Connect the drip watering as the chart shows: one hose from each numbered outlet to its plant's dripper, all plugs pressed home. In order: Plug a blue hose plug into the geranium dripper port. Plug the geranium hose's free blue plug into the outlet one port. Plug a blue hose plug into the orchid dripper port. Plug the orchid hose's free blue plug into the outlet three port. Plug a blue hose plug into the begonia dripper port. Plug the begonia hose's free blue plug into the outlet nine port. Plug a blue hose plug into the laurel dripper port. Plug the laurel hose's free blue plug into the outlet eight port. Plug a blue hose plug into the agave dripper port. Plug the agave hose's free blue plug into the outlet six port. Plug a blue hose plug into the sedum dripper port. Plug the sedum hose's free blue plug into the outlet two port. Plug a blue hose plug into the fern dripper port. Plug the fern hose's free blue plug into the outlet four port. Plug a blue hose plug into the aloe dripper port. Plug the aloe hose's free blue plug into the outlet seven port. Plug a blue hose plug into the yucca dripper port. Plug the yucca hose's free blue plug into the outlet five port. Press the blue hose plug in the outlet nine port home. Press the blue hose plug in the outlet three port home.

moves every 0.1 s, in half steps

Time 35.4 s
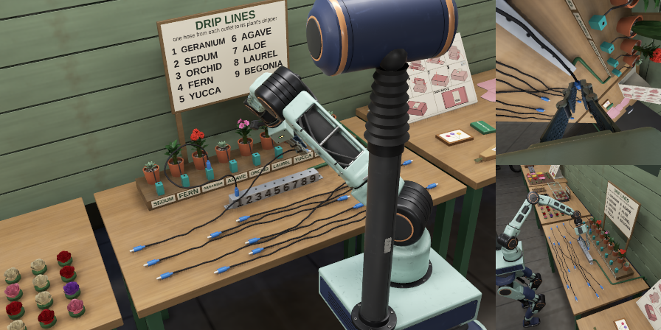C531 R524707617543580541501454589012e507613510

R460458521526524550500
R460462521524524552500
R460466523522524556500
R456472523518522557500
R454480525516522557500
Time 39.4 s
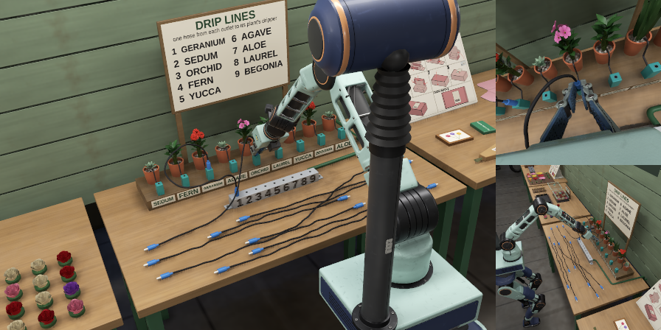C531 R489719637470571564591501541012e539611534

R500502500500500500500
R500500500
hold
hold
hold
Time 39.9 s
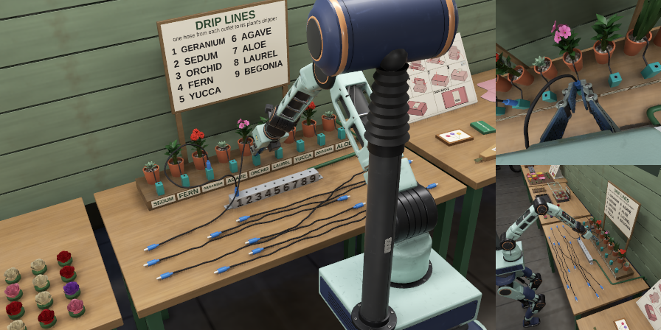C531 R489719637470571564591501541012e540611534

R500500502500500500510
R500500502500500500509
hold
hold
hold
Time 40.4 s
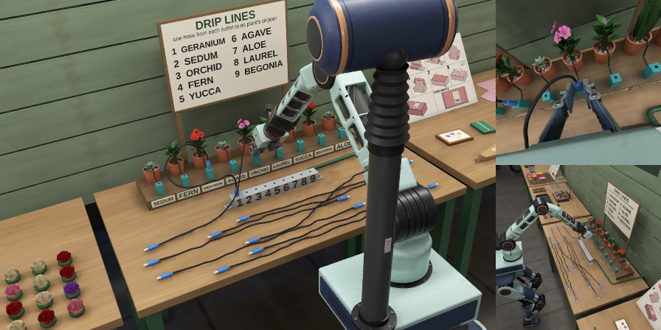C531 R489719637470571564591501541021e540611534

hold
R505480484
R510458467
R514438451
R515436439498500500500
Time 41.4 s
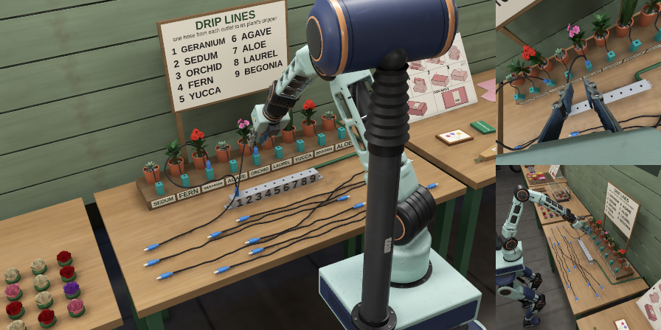C531 R489695609471580553595515529033e534591502

R457464405459530511500e472490438
R448474410457530511500e477498462
R442482416455530513500e477504482
R438492421453532513500
R429498423453532513500
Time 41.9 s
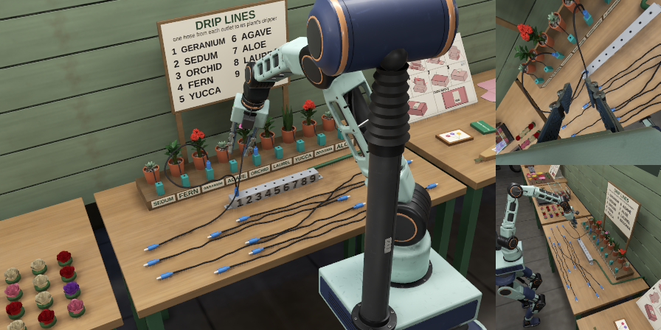C531 R475688584473593526595530491033e528591492

R427504428453532515500
R427510434453532515500
R422516438453532515500
R420524444455530515500
R418532448455532517500
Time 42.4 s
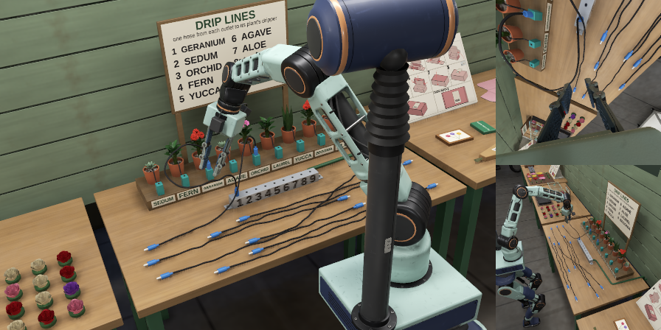C531 R454691566464593495582529450033e519597497

R419542456455530515500
R417554460455530515500
R420566468459530515500e457554539
R424578474461528515500
R429592481465526513500
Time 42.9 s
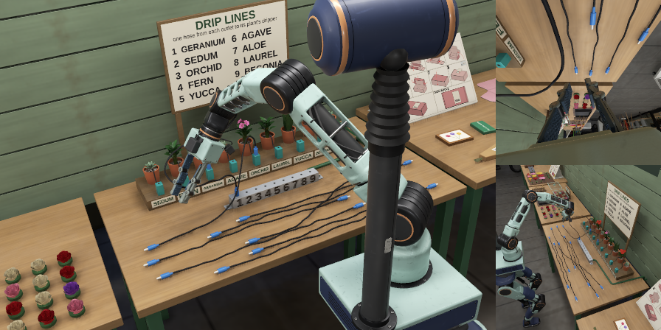C531 R432707556448580472560511421033e508611508

R445594490471522510500
R459592491477518508500
R470582494487512507500
R480566495496506504500
R488546497
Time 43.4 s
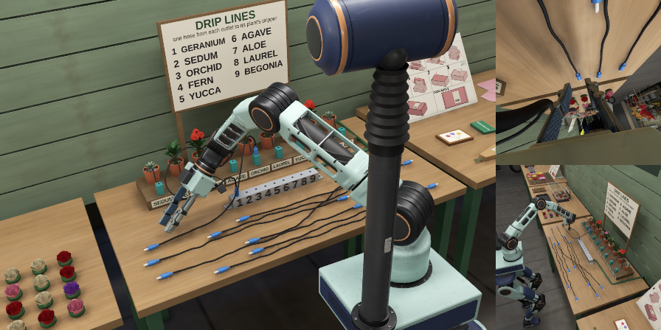C531 R421730553439571465549499413033e502627518

R496522500
hold
hold
hold
hold
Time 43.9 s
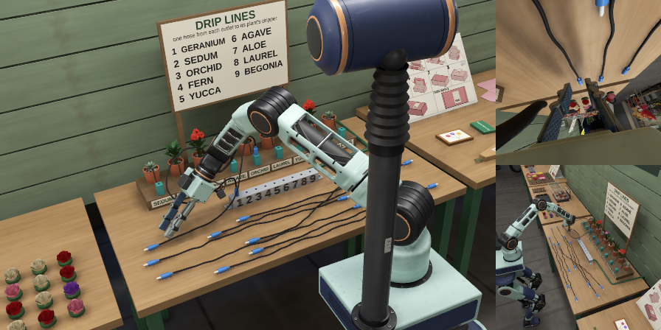C531 R420733553439571466548500413033e501629519

hold
hold
hold
R485508489500496500500
R468516478500494500488e478526492
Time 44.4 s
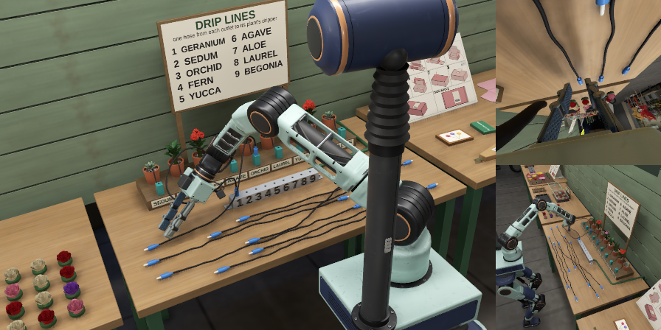C531 R419733553439571465549500413033e500630519

R462520475500494500500e477528490
R467520480e482522493
R477520486
R483520489
R492516495
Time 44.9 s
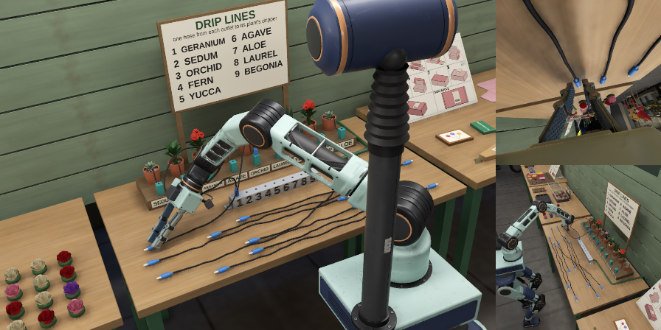C531 R411739547440571464552500414021e496636517

R498514500
hold
R500502500
hold
R500502500500502500490
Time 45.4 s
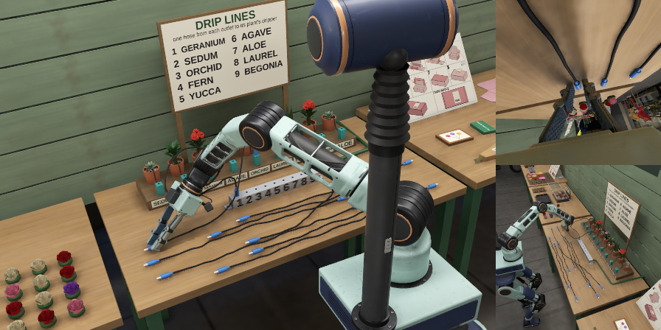C531 R411741547440571464552500414021e495637518

R500502500500500500490
R500502500500500500490
R500502500500500500487
hold
hold
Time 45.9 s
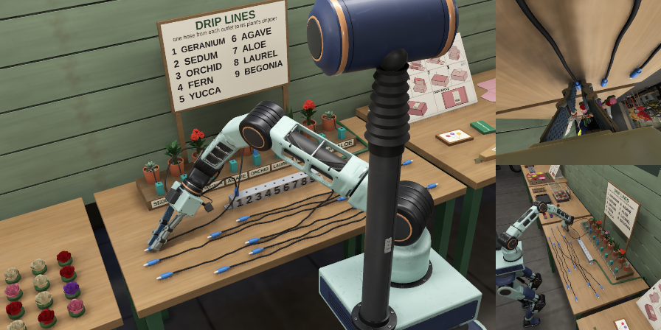C531 R411741547439571464551500414013e496637518

hold
hold
R504476500
R512450499
R526424496506496496500
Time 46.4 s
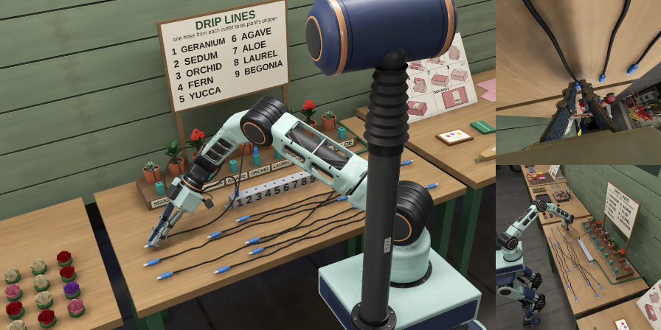C531 R412735547439571464551500414012e497633517

R540416495514490495500
R552408496525482492500e526416448
R564408501535474489500e531416436
R570416505541470487500e535422436
R575426512543468485500
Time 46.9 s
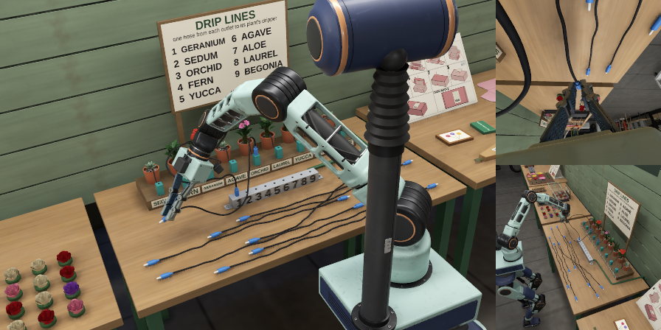C531 R427712547450583475566517427012e506610502

R577436516545468483500
R577448520545468483500
R578456526547468483500
R580466530549468484500
R580478534549468484500
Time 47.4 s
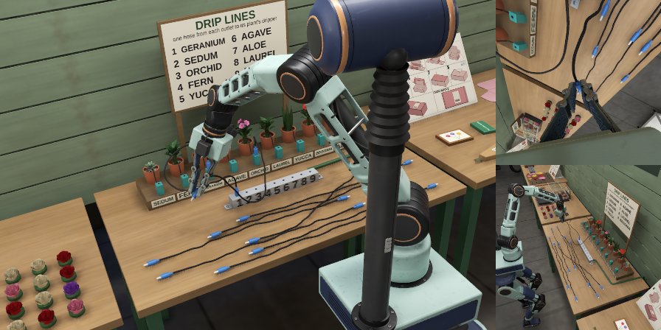C531 R449698553466594502586532461012e519594487

R581486540549466484500
R577498544547468483500
R575508548549468484500
R574520554549468484500
R572528557547470485500
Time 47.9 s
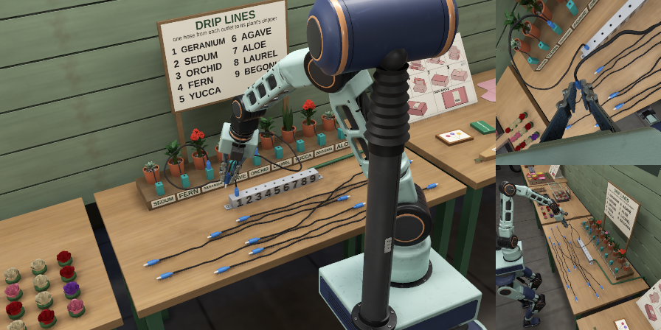C531 R470698565473589536596527504012e531587480

R569542565547470485500
R563552571545470485500
R555562576541474487500
R545566575535478489500
R533566573527482492500
